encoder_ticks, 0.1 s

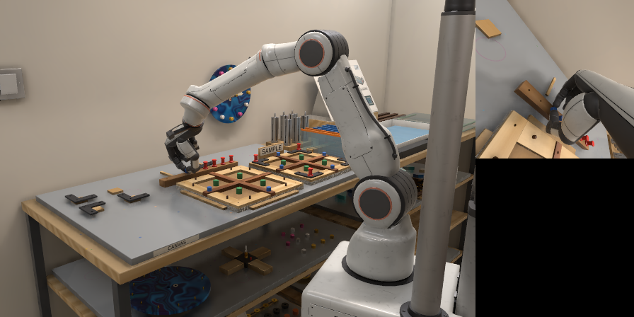R joints 8 22 93 -47 39 19, 725 -164 884, -9 -28 -96, 96 -29 0, 0, tips 24 51 153, 26 80 156, 9 62 99, -14 57 89, -30 56 80. Torso joints 380. Base. Camera -116 979 1312, 48 -84 -26, -87 -49 -1
2133,2300,3112,1517,2493,2264,0,24,51,153,26,80,156,9,62,99,-14,57,89,-30,56,80,380,0,0,2048

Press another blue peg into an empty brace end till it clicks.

2133,2290,3103,1528,2512,2240,0,25,55,152,27,76,154,9,62,95,-14,57,85,-29,56,78,380,0,0,2048
